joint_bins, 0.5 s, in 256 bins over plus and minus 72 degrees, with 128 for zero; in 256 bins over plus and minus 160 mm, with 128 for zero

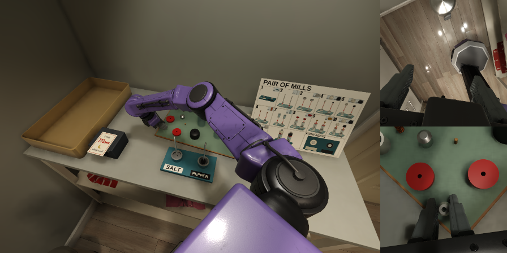R joints 88 24 56 52 -62 -96 -18, 612 -339 32, -9 -46 -88, -98 20 0, 21. L joints 170 -17 -49 100 51 -104 -17, 364 434 458, 0 0 -100, 0 -100 0, 94. Torso joints 831. Base. Head -43 50. Camera 107 -53 683, 47 -45 -76, -69 -73 0

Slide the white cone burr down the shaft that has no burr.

149 146 126 172 126 120 140 30 128 128 128 128 128 128 128 255 127 128 128 128 128 128
